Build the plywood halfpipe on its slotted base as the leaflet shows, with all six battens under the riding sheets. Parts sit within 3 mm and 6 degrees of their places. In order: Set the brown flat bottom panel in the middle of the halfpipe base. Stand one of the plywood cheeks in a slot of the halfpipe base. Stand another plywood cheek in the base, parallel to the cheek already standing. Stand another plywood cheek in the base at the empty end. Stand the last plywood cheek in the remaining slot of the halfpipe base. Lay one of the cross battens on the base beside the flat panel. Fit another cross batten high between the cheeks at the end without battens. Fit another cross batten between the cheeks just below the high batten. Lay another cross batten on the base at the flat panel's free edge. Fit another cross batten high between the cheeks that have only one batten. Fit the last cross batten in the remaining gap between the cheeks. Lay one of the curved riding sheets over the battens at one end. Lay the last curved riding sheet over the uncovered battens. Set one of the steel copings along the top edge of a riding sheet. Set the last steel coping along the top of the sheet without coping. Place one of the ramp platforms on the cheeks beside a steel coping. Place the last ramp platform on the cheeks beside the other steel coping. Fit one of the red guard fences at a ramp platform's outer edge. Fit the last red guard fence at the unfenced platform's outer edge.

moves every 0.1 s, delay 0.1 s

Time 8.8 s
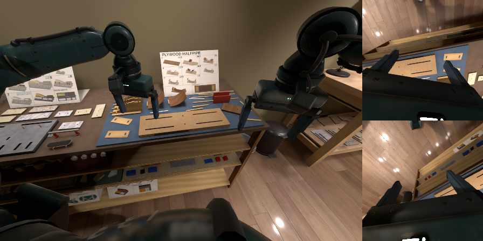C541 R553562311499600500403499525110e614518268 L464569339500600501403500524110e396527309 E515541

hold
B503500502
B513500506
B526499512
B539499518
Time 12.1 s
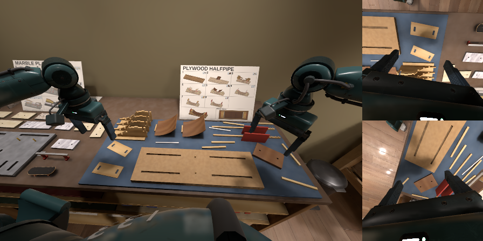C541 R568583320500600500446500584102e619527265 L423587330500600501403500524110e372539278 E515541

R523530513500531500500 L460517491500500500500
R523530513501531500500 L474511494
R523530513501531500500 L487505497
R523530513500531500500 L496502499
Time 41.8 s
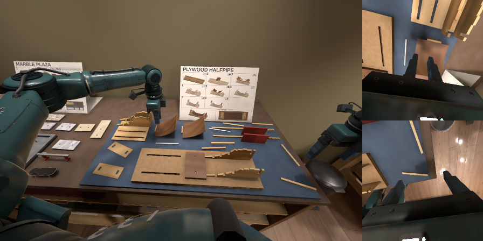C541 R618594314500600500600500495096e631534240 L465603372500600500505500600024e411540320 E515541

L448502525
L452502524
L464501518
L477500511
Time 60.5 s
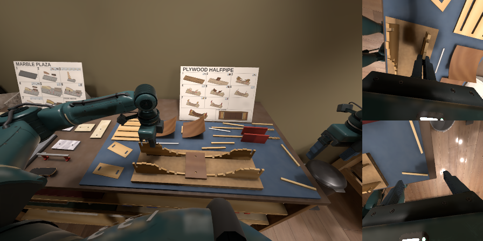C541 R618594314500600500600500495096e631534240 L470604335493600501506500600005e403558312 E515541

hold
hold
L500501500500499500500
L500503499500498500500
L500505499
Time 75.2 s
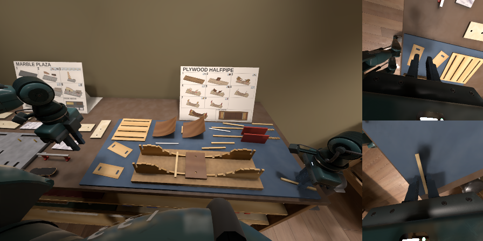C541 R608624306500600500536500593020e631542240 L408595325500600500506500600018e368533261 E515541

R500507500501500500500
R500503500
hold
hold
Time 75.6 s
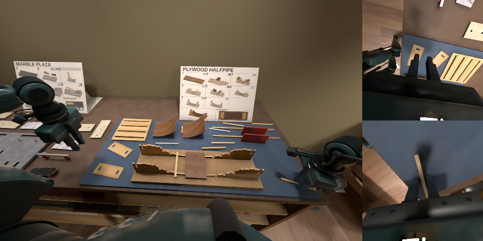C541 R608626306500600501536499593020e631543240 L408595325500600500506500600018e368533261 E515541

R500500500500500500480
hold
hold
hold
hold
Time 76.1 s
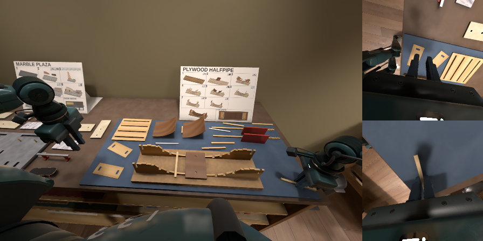C541 R608626306500600501536499593007e631543240 L408595325500600500506500600018e368533261 E515541

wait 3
R500495500
R498490500500501500500
R491481502500505500500
R483475504500510500500
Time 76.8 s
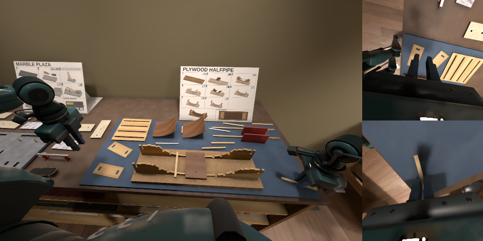C541 R607624306500600501537499593007e631542240 L408595325500600500506500600018e368533261 E515541

R469470508500518500500e496488514 Le500500500
R458469511500524500500
R451469512500528500500
R449470512500530500500
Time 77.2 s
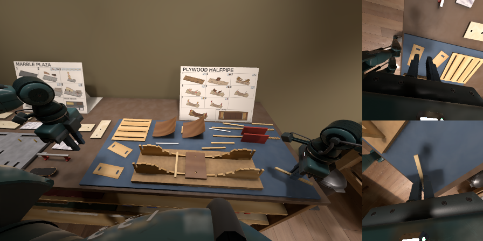C541 R596613309500600501558499582007e630538245 L408595325500600500506500600018e368533261 E515541

R449472513500530500500
R449476513500530501500e482487535
R449484512500530501500e478489537
R449492512500530500500e475493538
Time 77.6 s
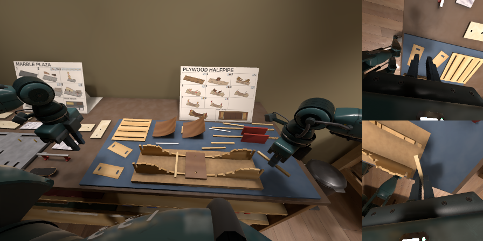C541 R574601314500600500586500551007e624534259 L408595325500600500506500600018e368533261 E515541

R449501512500530500500e472497538 Le500503500
R452507511501529500500
R462512509501523500500
R473515507500516500500
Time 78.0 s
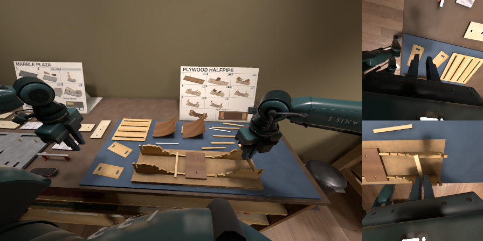C541 R551601319500600500600500506007e609532277 L408595325500600500506500600018e368534261 E515541

R486516503500509501500
R494513501
R499507500
hold
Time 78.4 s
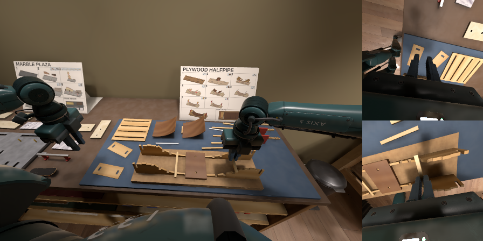C541 R545606320500600500600500495007e607535280 L408595325500600500506500600018e368534261 E515541

hold
R501501500500501500500
R501502500501501500500
R501503500501501500500
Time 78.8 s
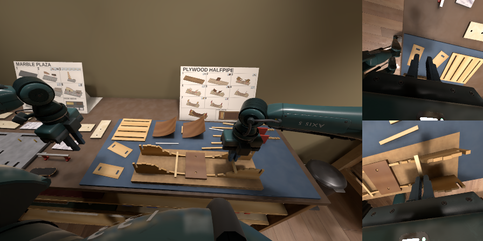C541 R546607320500600500600500494007e607536280 L408595325500600500506500600018e368534261 E515541

R500504500
R501507500
R502509500
R502509500
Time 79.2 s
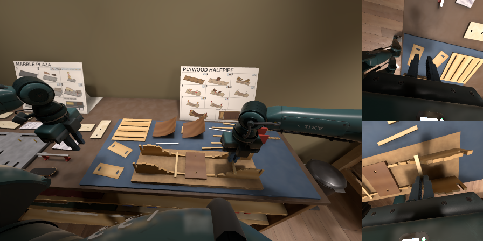C541 R546610320500600501600500494007e607537280 L408595325500600500506500600018e368534261 E515541

R500507500
R500506500
R500505500
hold
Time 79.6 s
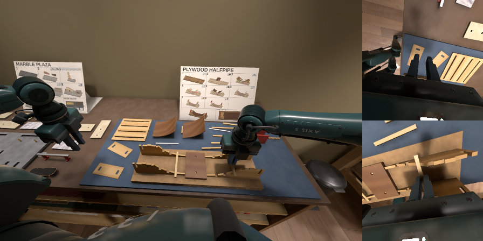C541 R546612320500600501600500494007e607538280 L408595325500600500506500600018e368534261 E515541

hold
hold
R500500500500500500513
hold
hold
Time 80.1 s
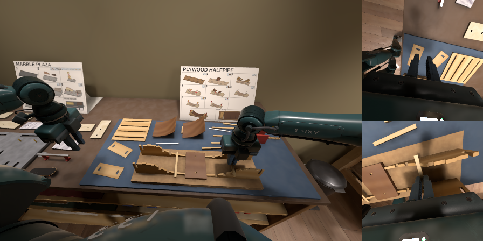C541 R546613320500600501600500494008e607539280 L408595325500600500506500600018e368534261 E515541

hold
hold
hold
R500495500
R500489500500501500500
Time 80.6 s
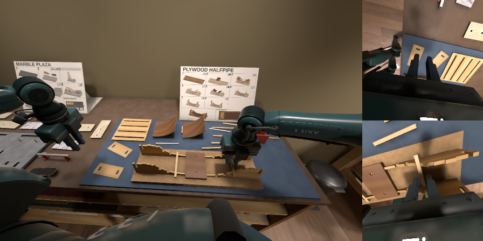C541 R546613320500600501600500494020e607539280 L408595325500600500506500600018e368534261 E515541

R500481504500505500500
R501476508500510500496
R501477515500518500500
R502481520500525500500e493490505
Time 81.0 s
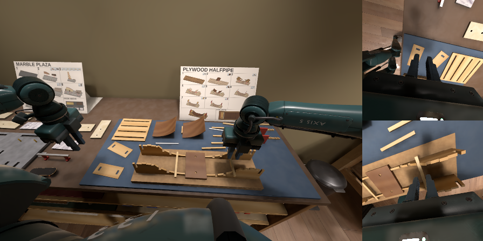C541 R546605322500600501599501484016e607535280 L408595325500600500506500600018e368534261 E515541

R502488523500529500500e489491508
R502494524500531500500
R502501524500532500500
R502505525500532500500
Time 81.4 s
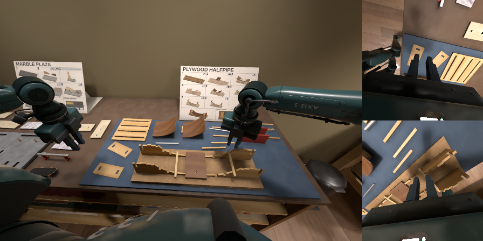C541 R547600333500600501579501439016e602532283 L408595325500600500506500600018e368534261 E515541

R502513524500531500500
R502519524500531500500
R502524524500531499500
R502526525500531499500
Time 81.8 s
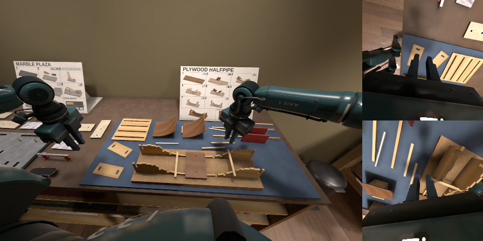C541 R548606342500600500549500413016e597535287 L408595325500600500506500600018e368534261 E515541

R502527523501530500500
R502524522501528500500
R502518517501522500500
R501512511500515500500
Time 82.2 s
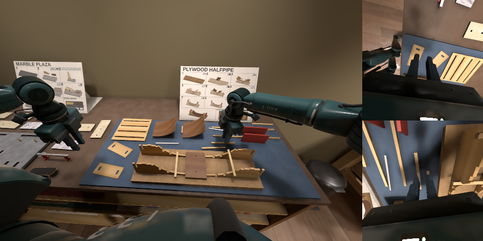C541 R549616352500600500509500400016e590542291 L408595325500600500506500600018e368534261 E515541

R500506505
hold
R500500500501500500500
hold
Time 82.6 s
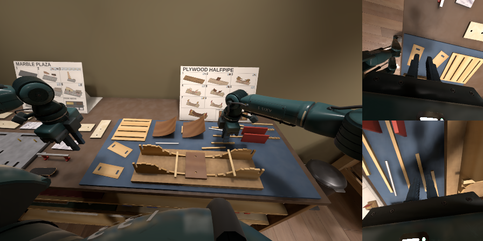C541 R549619354500600500500500400016e587545292 L408595325500600500506500600018e368534261 E515541

hold
R499504500
R499509501501501500500
R499514500
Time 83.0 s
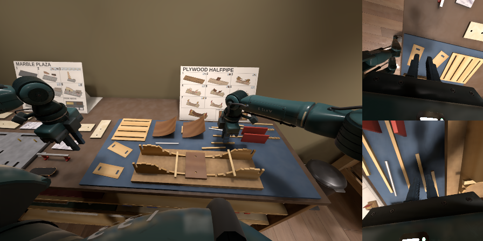C541 R549620354500600500500500400016e587545292 L408595325500600500506500600018e368534261 E515541

R500516500
R500514500
R500508500
hold
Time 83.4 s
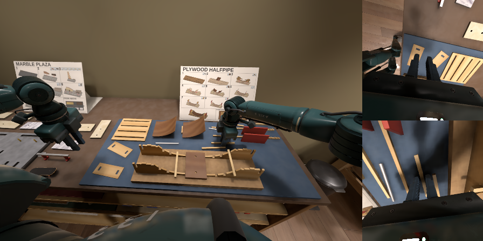C541 R549625354500600501499501400016e586548292 L408595325500600500506500600018e368534261 E515541

hold
R500500500500500501484
hold
R500500500500500500500
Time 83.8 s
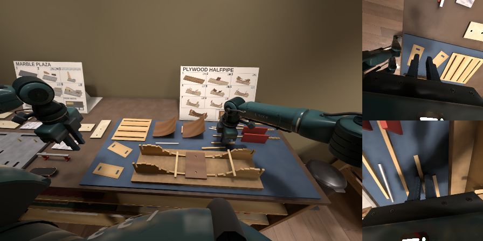C541 R549626354499600501499501400007e586549292 L408595325500600500506500600018e368534261 E515541

hold
hold
hold
R500496500500499500500
R499490498500498500500
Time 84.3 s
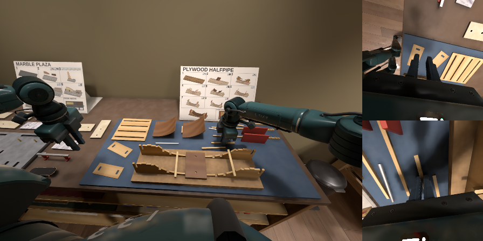C541 R549626354499600501499501400007e586549292 L408595325500600500506500600018e368534261 E515541

R498482494500492500500
R497476489500486500500
R495474484500478500500
R494474479499473500500
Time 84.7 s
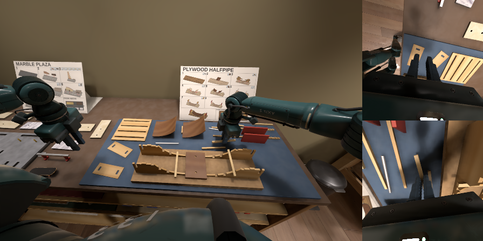C541 R547616350499600502519502402007e591543291 L408595325500600500506500600018e368534261 E515541

R494475477499470500500
R493476477499469500500e512483493
R493480477499469500500e509483494
R493484477499470500500e510488493
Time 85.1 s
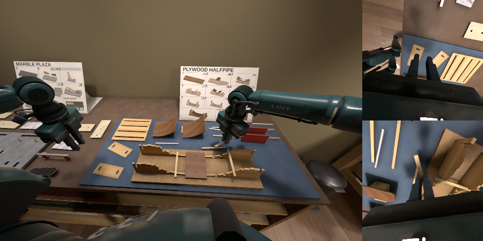C541 R545608341499600501555501416007e595538288 L408595325500600500506500600018e368534261 E515541

R493490477499470500500
R493494477500470500500
R493501476500469500500
R493506477500470500500
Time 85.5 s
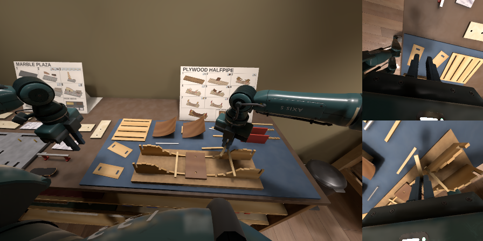C541 R541604330499600501588501453007e600534285 L408595325500600500506500600018e368534261 E515541

R493513478499471500500
R494517479499473500500
R495516484499479500500
R496511490500487500500
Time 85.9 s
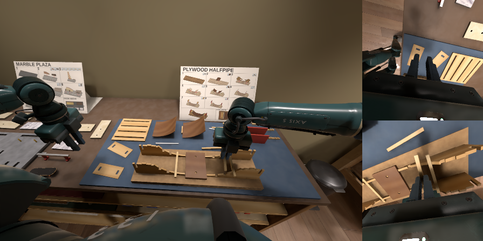C541 R539610322500600500599500489007e601537284 L408595325500600500506500600018e368534261 E515541

R498506495500494500500
hold
hold
R500500501500500500500
hold
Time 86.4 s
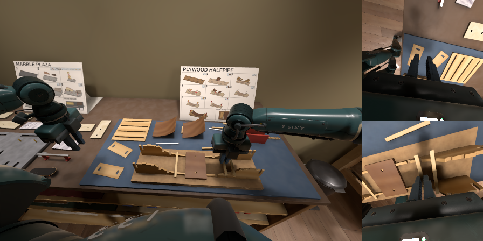C541 R539612320500600500600500495007e601538284 L408595325500600500506500600018e368534261 E515541

hold
R500503500
R501505500501501500500
R501506500
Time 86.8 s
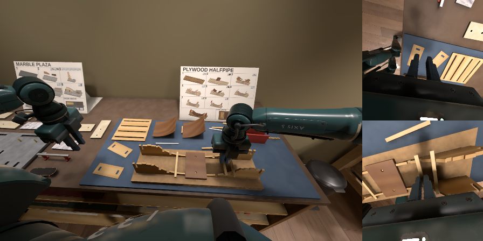C541 R539612321500600500600500495007e601538284 L408595325500600500506500600018e368534261 E515541

R500505500
R501505500
R502506499
R502506499
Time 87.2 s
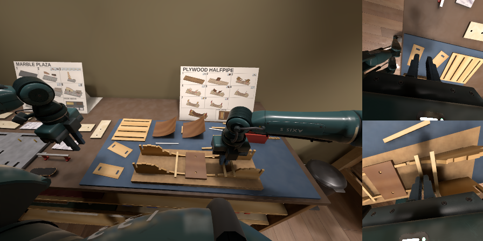C541 R539614321500600501600500494007e601539284 L408595325500600500506500600018e368534261 E515541

R500506500
R500506500
R500505500
R500503500
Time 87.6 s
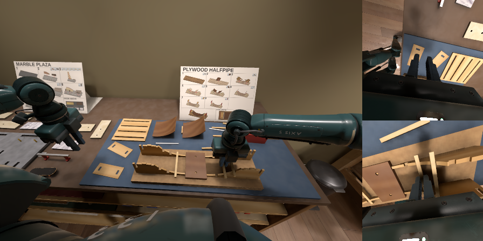C541 R539617320500600501600500494007e601541284 L408595325500600500506500600018e368534261 E515541

hold
hold
hold
R500500500500500501513
hold
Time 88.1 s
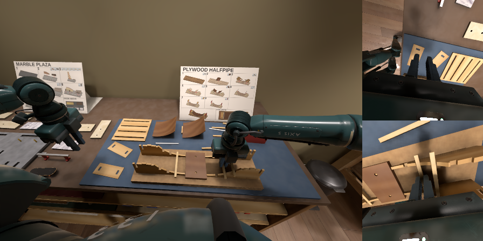C541 R539618321500600501600500494007e601541284 L408595325500600500506500600018e368534261 E515541

R500500500500500500500
hold
hold
hold
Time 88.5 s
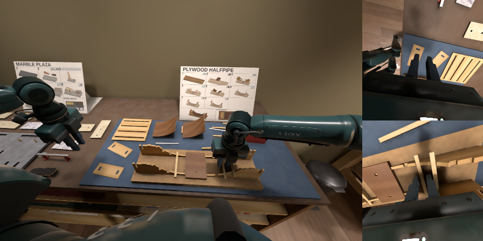C541 R539618321499600501600501494020e601541284 L408595325500600500506500600018e368534261 E515541

R500495500
R500489500
R500479500
R500473501500501500500e502484498
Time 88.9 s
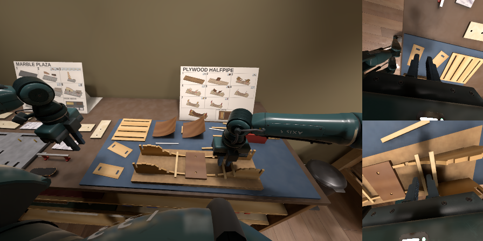C541 R539613320499600501600501494020e602539284 L408595325500600500506500600018e368534261 E515541

R500473504500505500500e500483499
R499479507500510500500
R499488511500518500500
R498497515499525500500
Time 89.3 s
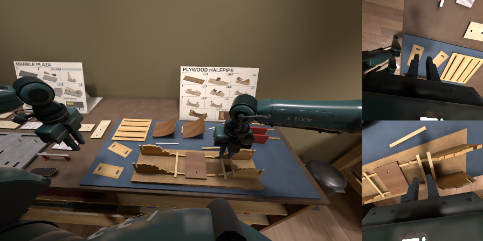C541 R539605322499600501599501484020e602534283 L408595325500600500506500600018e368534261 E515541

R498503518499529500500
R498505519500530499500
R498505519500531499500
R499505519500531500500
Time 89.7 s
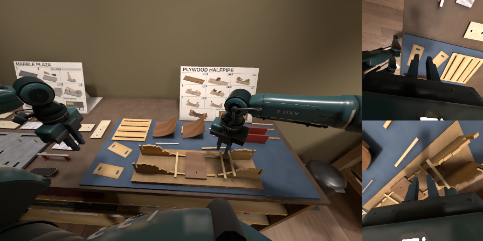C541 R538606331500600500580500440020e597535287 L408595325500600500506500600018e368534261 E515541

R498507519501530500500
R498509518501530500500
R498512518500531500500
R498515519500531500500e485507508
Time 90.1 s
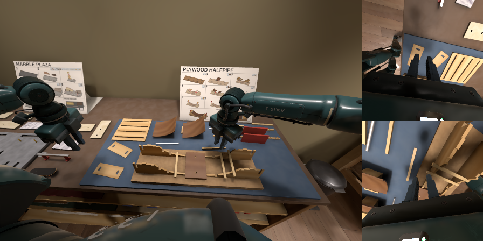C541 R537609339500600500546500411020e592538290 L408595325500600500506500600018e368534261 E515541

R498519518500529499500e484508508
R498521516501527499500
R499518512501521500500
R499512509501514500500
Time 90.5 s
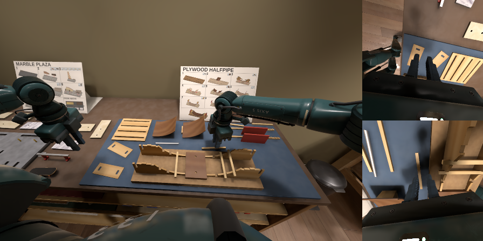C541 R536617345500600500510500400020e586542293 L408595325500600500506500600018e368534261 E515541

R500506504
R500501501500502500500
R500500500
hold
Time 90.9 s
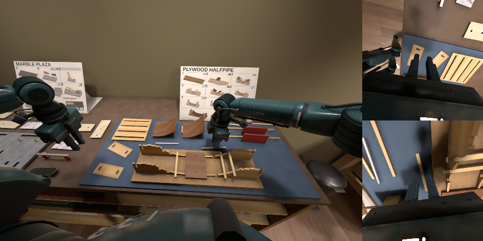C541 R536618347500600500503500400020e585543293 L408595325500600500506500600018e368534261 E515541

hold
R499504500500500501500
R499509500
R500515500501500501500
R500517500
